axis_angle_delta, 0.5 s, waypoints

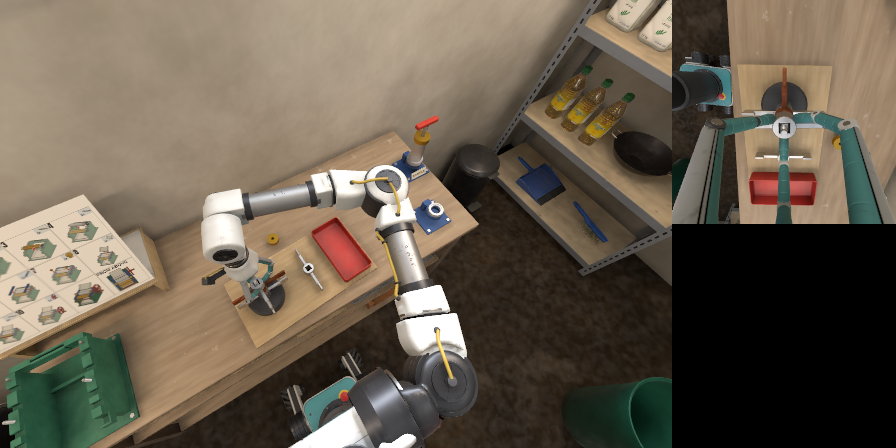R 467 36 155, -1 0 -100, 92 -40 0, 30, tips 0 -21 198, 19 11 199, -19 11 199. Camera 132 -36 1002, 41 -23 -88, -48 -88 0

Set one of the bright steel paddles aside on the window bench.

position: -0.1 0.6 7.3; rotation: 0.77 -0.55 0.32 0.1; gripper: 1.6; thumb: 0.0 1.6 -0.5; index: -2.1 -1.3 -0.8; middle: 2.1 -1.1 -0.8
